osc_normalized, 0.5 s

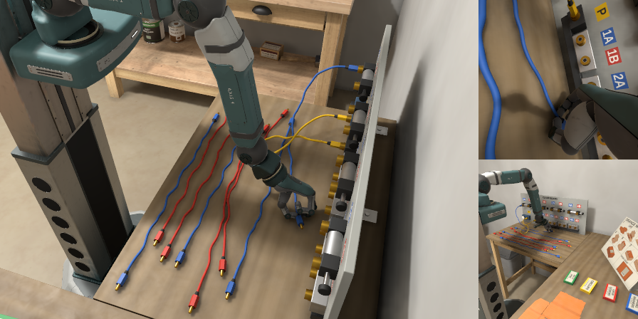R 646 -72 -1, 19 -41 -89, 91 42 0, 0, tips 18 38 105, 19 54 107, 7 44 69. Base. Camera 694 -741 874, -21 67 -71, 95 30 0

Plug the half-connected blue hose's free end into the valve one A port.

[-0.112, 0.056, 0.198, -0.021, 0.024, 0.040, 1.00, 0.000, -0.013, 0.020, -0.005, 0.006, 0.018, 0.001, 0.001, -0.026, 0.000, 0.000, 0.000]
